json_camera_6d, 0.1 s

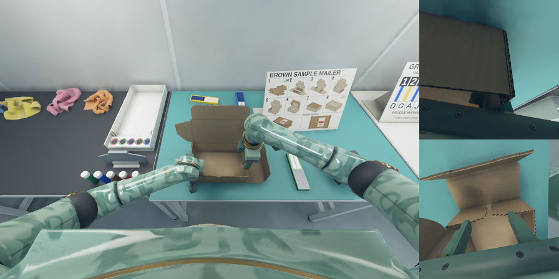R 150 79 655, 0 56 83, -1 83 -56, 67. L -83 105 704, -6 6 100, -100 -6 -5, 16. Base. Head 0 55. Camera 667, 0 -57 -82
{"right": {"position": [0.150, 0.079, 0.655], "rotation": [1.000, 0.006, -0.005, -0.008, 0.829, -0.560], "gripper": 0.067}, "left": {"position": [-0.083, 0.105, 0.704], "rotation": [-0.057, 0.997, -0.061, -0.997, -0.060, -0.053], "gripper": 0.016}, "base": [0.000, 0.000, 0.000], "head": [0.001, 0.960]}

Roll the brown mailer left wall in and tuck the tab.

{"right": {"position": [0.150, 0.085, 0.662], "rotation": [1.000, 0.004, -0.007, -0.007, 0.824, -0.567], "gripper": 0.068}, "left": {"position": [-0.091, 0.111, 0.714], "rotation": [-0.065, 0.995, -0.072, -0.995, -0.070, -0.068], "gripper": 0.008}, "base": [0.000, 0.000, -0.001], "head": [0.003, 0.959]}
